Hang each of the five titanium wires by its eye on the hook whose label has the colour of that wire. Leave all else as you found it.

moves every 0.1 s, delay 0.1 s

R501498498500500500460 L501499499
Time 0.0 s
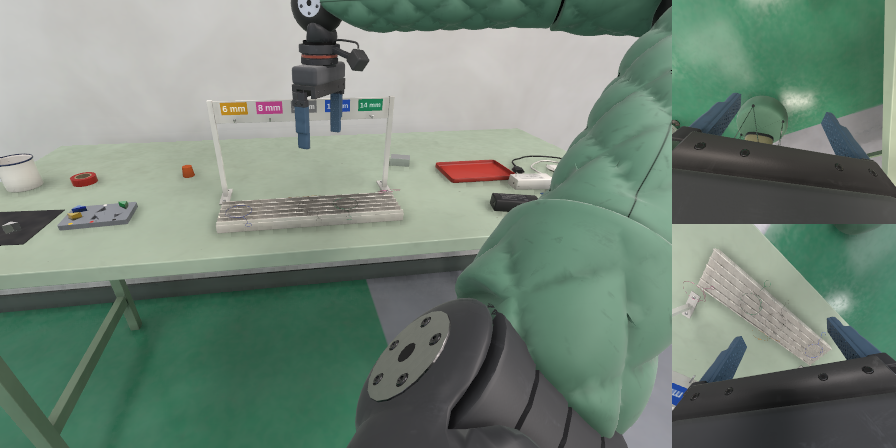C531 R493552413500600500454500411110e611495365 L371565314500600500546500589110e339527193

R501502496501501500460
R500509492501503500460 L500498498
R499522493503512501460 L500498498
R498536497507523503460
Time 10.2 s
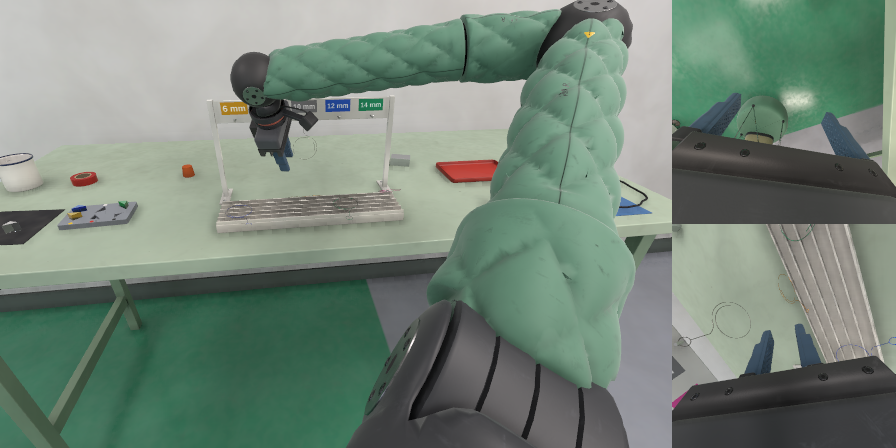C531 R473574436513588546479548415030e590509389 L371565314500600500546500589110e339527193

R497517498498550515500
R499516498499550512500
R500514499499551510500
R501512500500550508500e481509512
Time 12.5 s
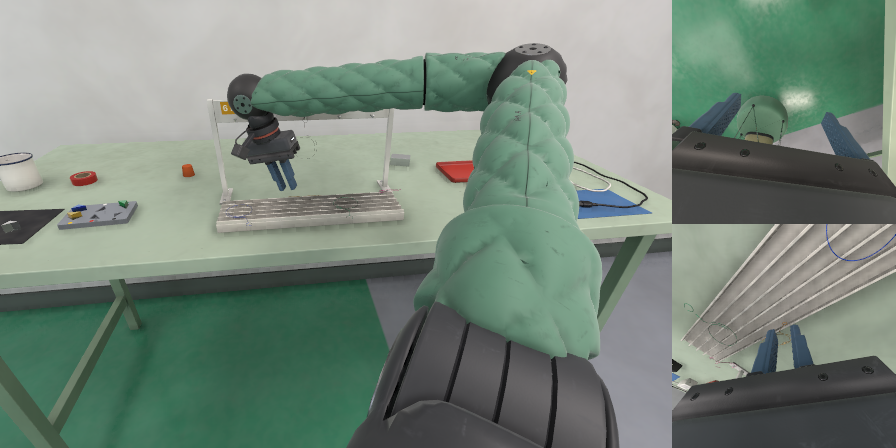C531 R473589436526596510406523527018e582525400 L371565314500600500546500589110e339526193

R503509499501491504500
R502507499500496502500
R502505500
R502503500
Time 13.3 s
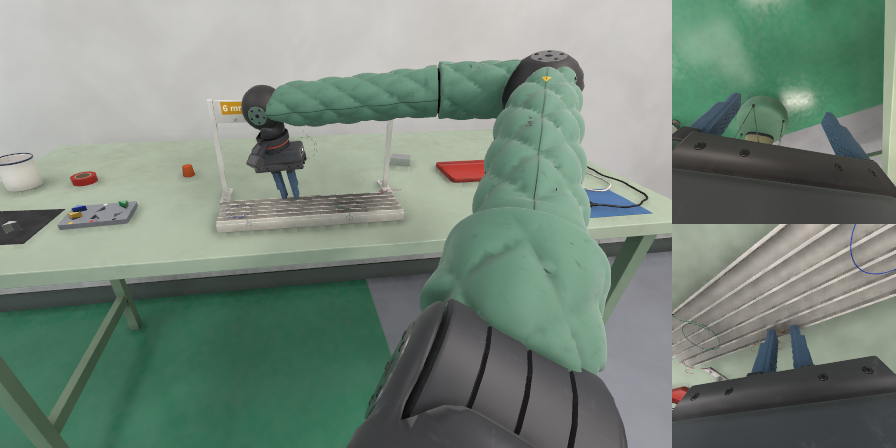C531 R474595437518598513402516514019e586526398 L371565314500600500546500589110e339527193

hold
R501498498501500499497
R501498498
hold
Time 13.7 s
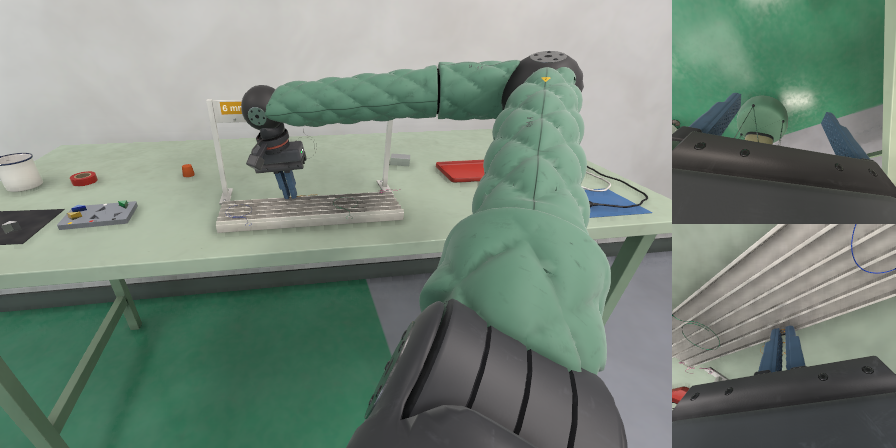C531 R474595437518597514402516514007e586526398 L371565314500600500546500589110e339527193

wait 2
R501497497
R502495496
R502492493
R502488491
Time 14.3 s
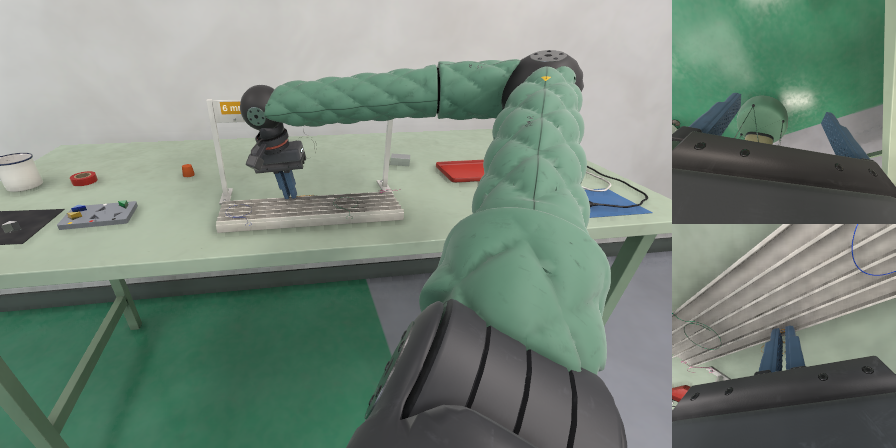C531 R474594437519597514402517514007e586525397 L371565314500600500546500589110e339526193

R501485488
R500482485500499500500
R499478483500494499500
R497475482499487498500
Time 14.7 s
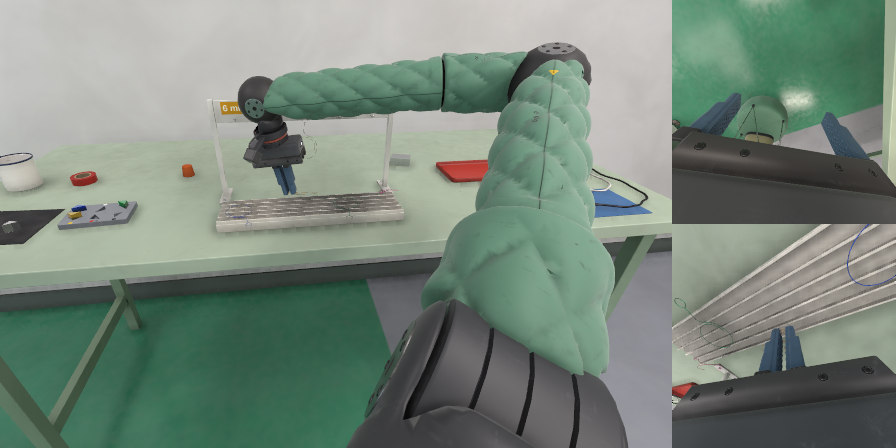C531 R474589432518597514402517514007e587523396 L371565314500600500546500589110e339527193

R494472482498475495500
R491471483498463491500e486496506
R488472484497456488500e482488506
R486472485496451486500e479480504
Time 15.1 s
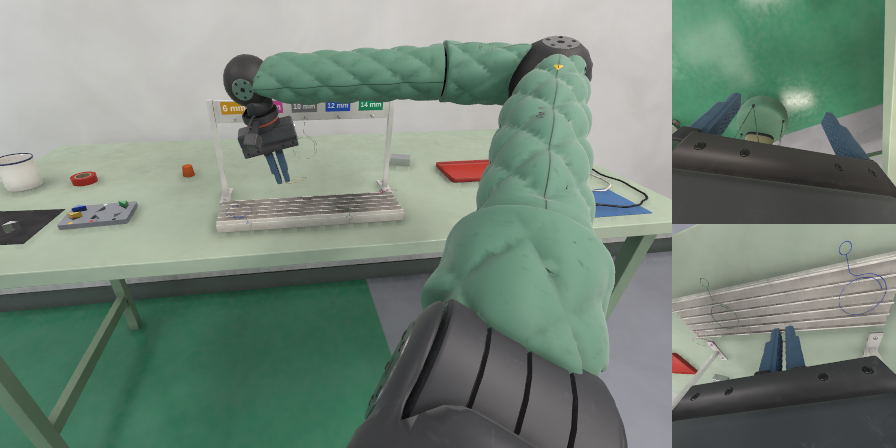C531 R471578425520596519405524479007e585520396 L371565314500600500546500589110e339527193

R484472489495451485500e476472501
R483472491495450484500e473467498
R481473494495451482500
R480474498494451481500
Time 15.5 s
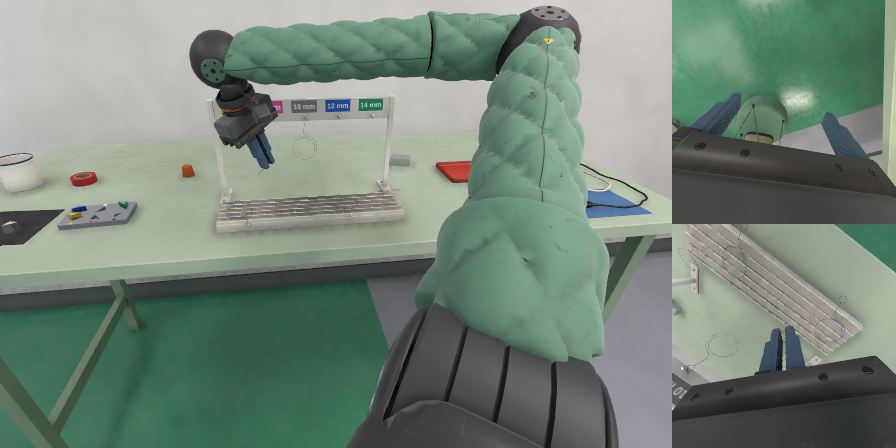C531 R464567421524593529452537421007e578509396 L371565314500600500546500589110e339527193

R479476502494452480500
R480478506493453479500
R480480511493453477500
R481482516493452475500
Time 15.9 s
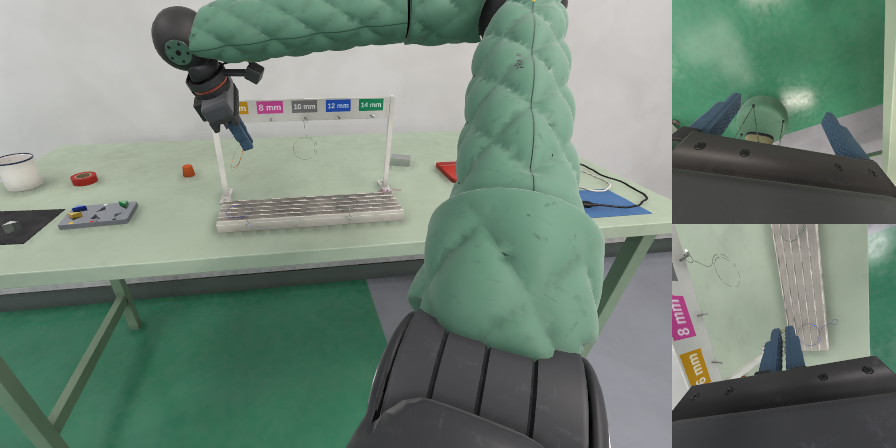C531 R455557422527588539527531409007e567496394 L371565314500600500546500589110e339526193

R485486518493454474500
R488490520492455473500
R492493520492457473500
R495495519492457471500
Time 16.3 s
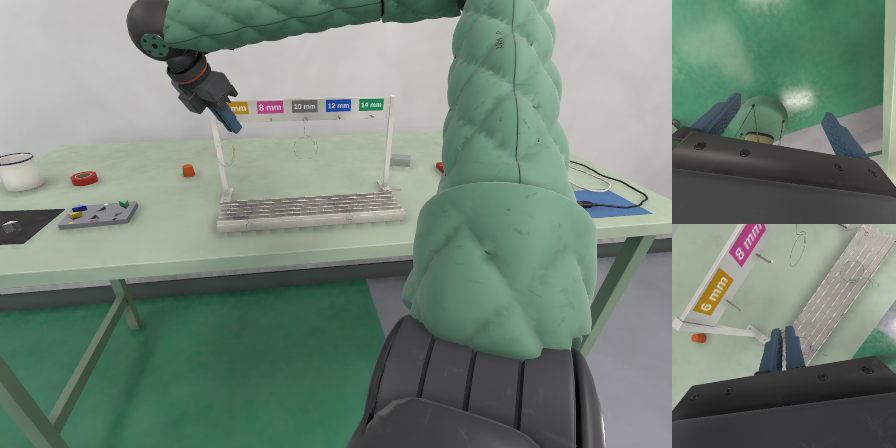C531 R448551430530582548586499449007e557487392 L371565314500600500546500589110e339526193

R497495517492458470500
R498496514492461471500
R500497511493469475500
R500498509494476480500
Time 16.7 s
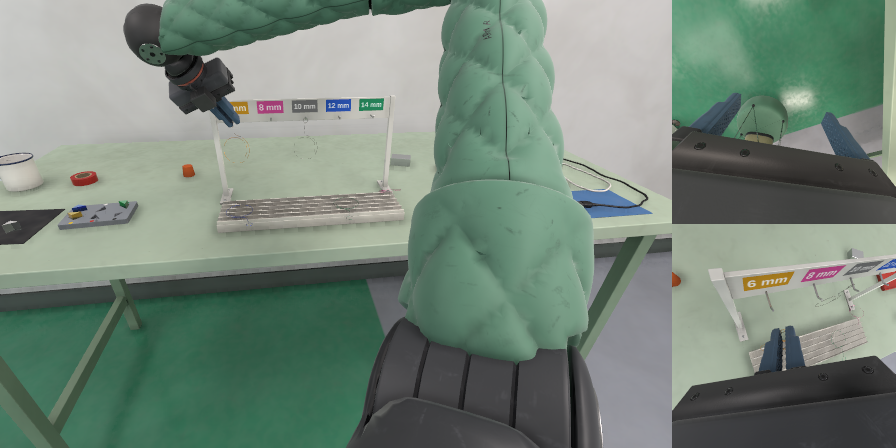C531 R446550438532576557589456509007e552484390 L371565314500600500546500589110e339526193

R500498506496483486500
R501498503498490492500
R501498500499495496500
hold
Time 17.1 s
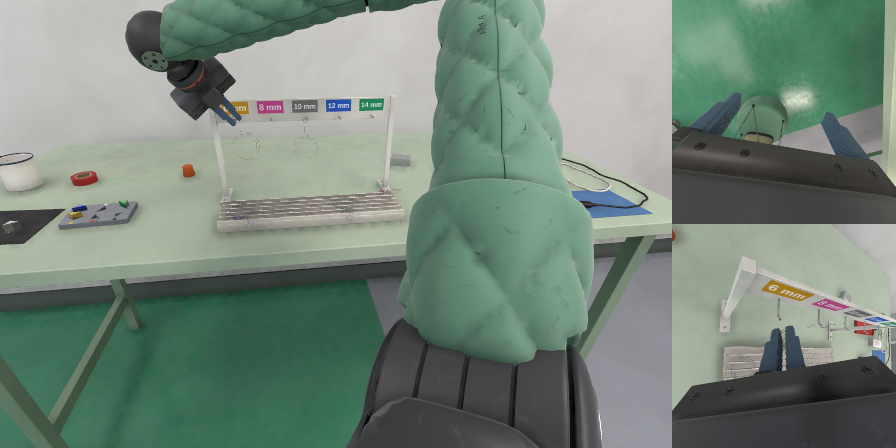C531 R446550442533572561571439534007e551482389 L372565314500600500546500589110e339526193

hold
hold
hold
R500500502500502508500
R500501506499505516500
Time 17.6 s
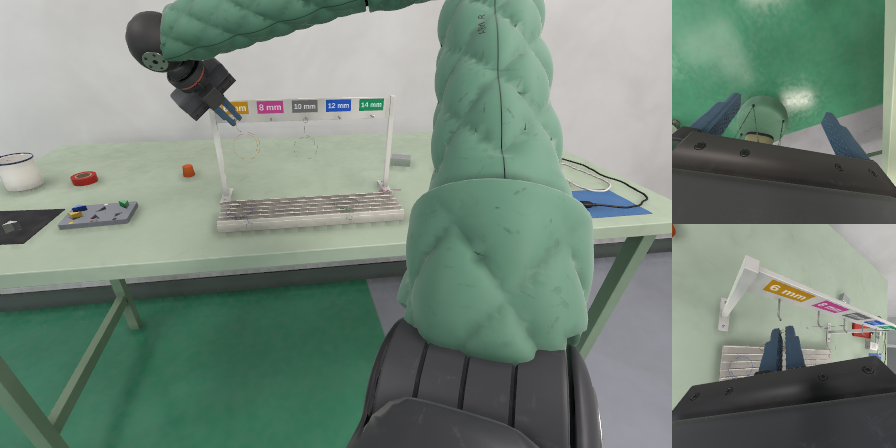C531 R446550442532572561571439535007e551482389 L371565314500600500546500589110e339526193

R501502506498505516500
R500501504499504511500
R499501503500502506500
R499502503
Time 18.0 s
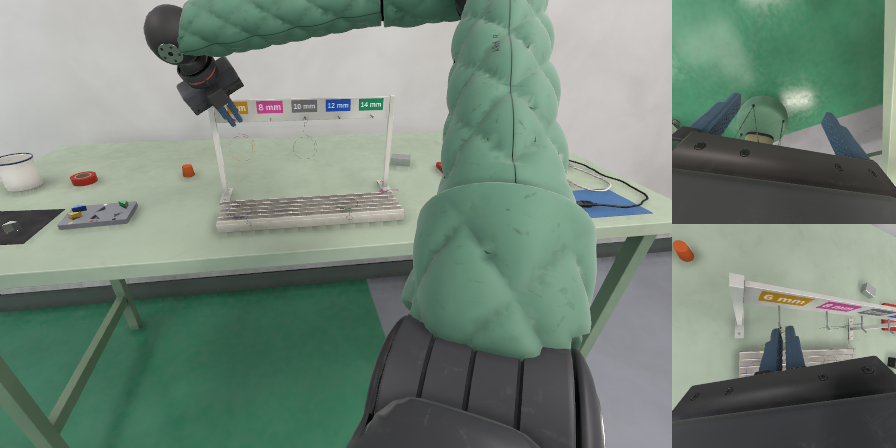C531 R445552444521579558584455531007e558489392 L371565314500600500546500589110e339526193

R500503503
R500502502
R500501502
R500501503
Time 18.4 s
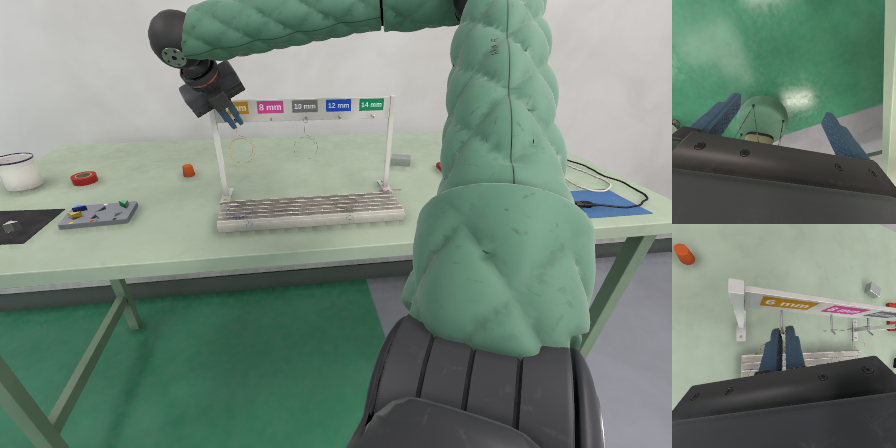C531 R445554446520579558584456531007e558491393 L371565314500600500546500589110e339526193

R500500504
R500498504
R500498503
R501498500
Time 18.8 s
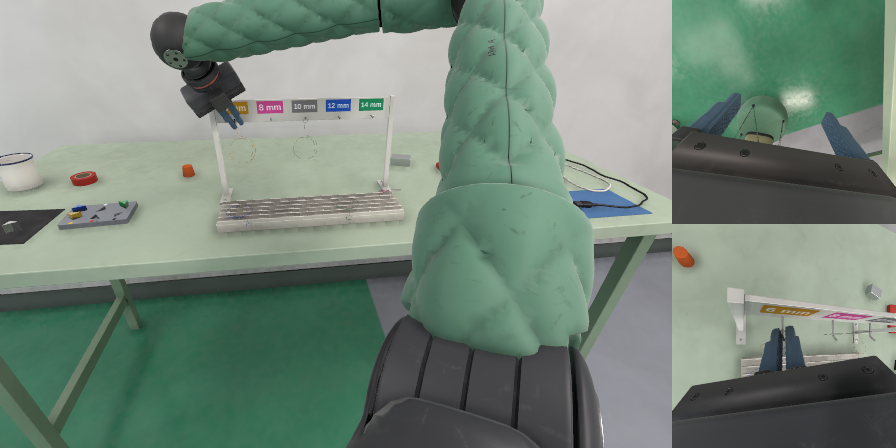C531 R445554448520579558584456531007e558491394 L371565314500600500546500589110e339526193

hold
hold
R501498499500500500514
R501498498
R502497496
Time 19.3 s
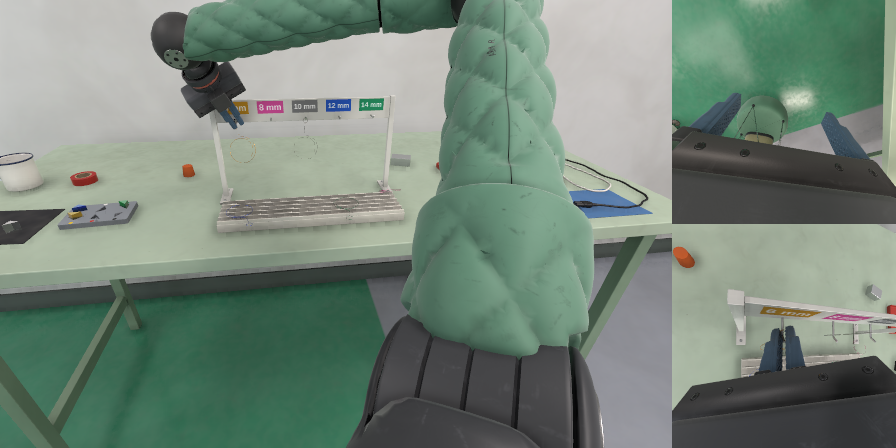C531 R445554449520579558584456531015e558491394 L371565314500600500546500589110e339526193

R503497492
R505498486
R508498481500501501500e502505502
R514499478500506504500
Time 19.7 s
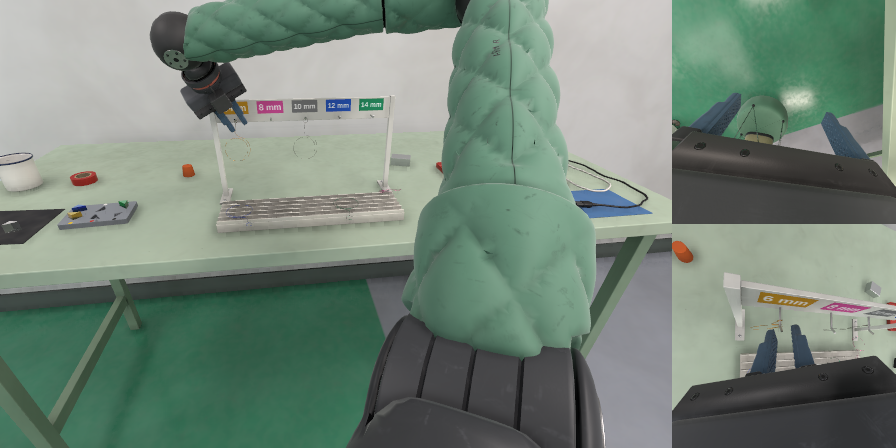C531 R446554445520579558584456531021e559491393 L371565314500600500546500589110e339526193

R521503475501514509500
R529505476502525516500
R536508478502535521500
R538509483502539522500
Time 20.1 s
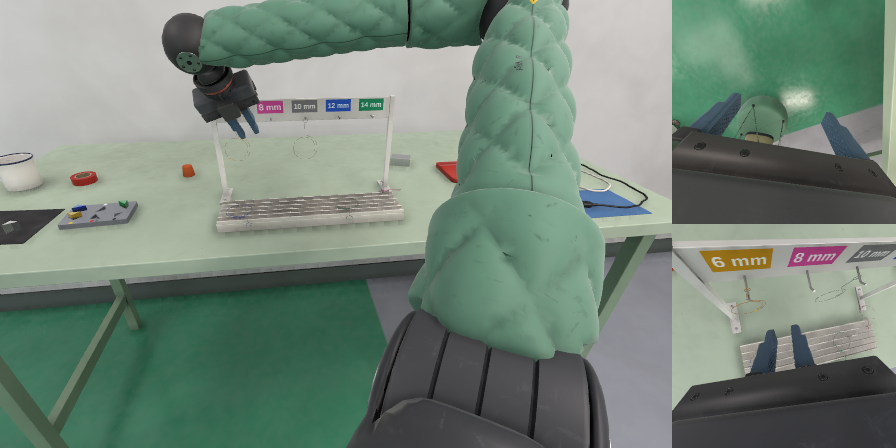C531 R456556435521582554596472505021e569498394 L371565314500600500546500589110e339526193

R536509488502539520500
R533509492503538518500
R531509494503537517500e520508494
R532509495503537516500e519471478
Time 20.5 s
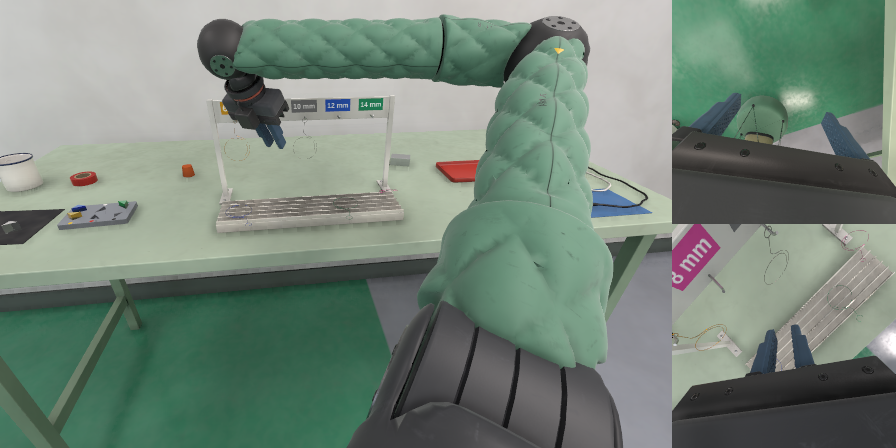C531 R470561430523587545587502451021e582514395 L371565314500600500546500589110e339527193

R537508497504540516500e519464473
R542511498504547518500e523484478
R545514501505551518500e524497482
R545516504505553516500e522496482
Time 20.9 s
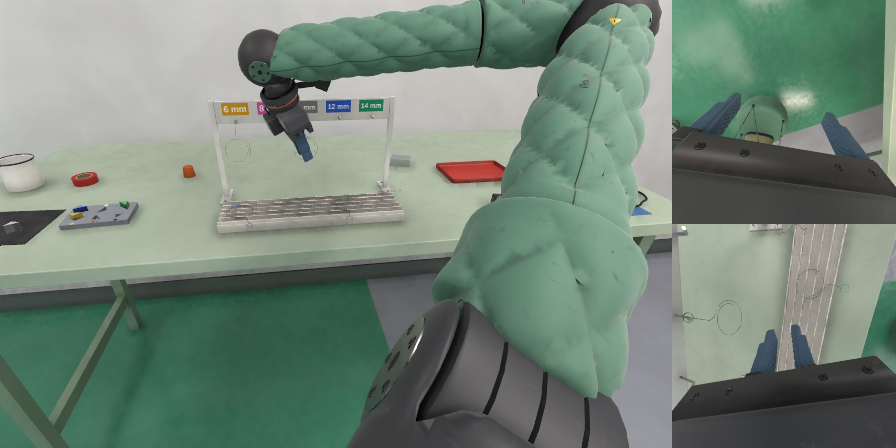C531 R487567430525591534537523410021e594504385 L371565314500600500546500589110e339527193

R545517506506553515500
R544516506507552513500
R544516507507554511500
R541516508506554509500
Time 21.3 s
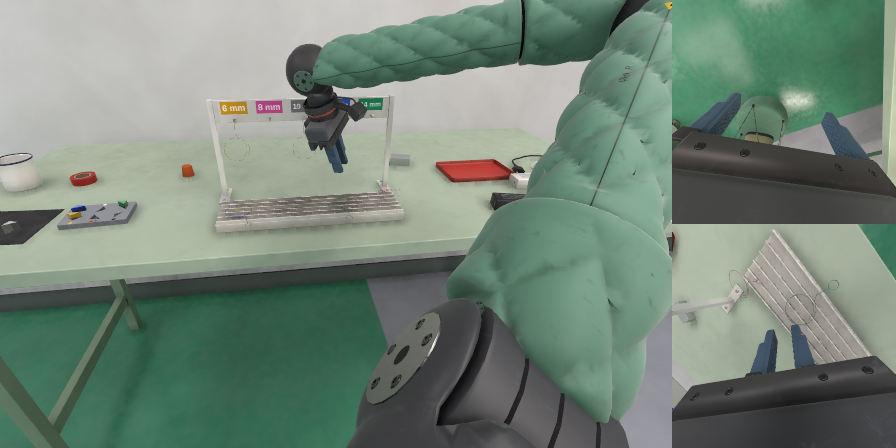C531 R506575433527594521456532416021e605500373 L371565314500600500546500589110e339527193

R537516509507554507500
R534516510508555505500
R527514509507552504500
R523513508507552502500
